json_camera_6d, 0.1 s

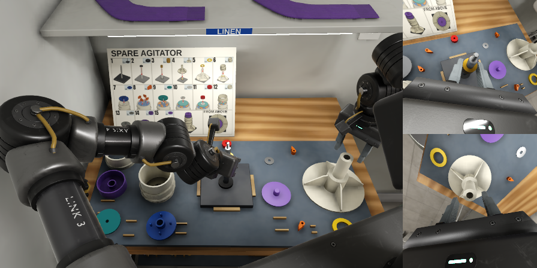R 387 44 825, 2 69 73, -70 -51 50, 54. L 68 63 847, 38 2 92, 86 36 -36, 31. Base. Camera 814, -2 -69 -73
{"right": {"position": [0.387, 0.044, 0.825], "rotation": [-0.710, 0.522, -0.472, -0.703, -0.507, 0.498], "gripper": 0.054}, "left": {"position": [0.068, 0.063, 0.847], "rotation": [0.337, -0.934, -0.116, 0.860, 0.356, -0.365], "gripper": 0.031}, "base": [0.000, 0.000, 0.000]}

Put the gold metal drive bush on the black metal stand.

{"right": {"position": [0.387, 0.044, 0.824], "rotation": [-0.710, 0.522, -0.472, -0.703, -0.507, 0.498], "gripper": 0.054}, "left": {"position": [0.070, 0.095, 0.880], "rotation": [0.337, -0.934, -0.118, 0.860, 0.356, -0.365], "gripper": 0.020}, "base": [0.000, 0.000, 0.000]}
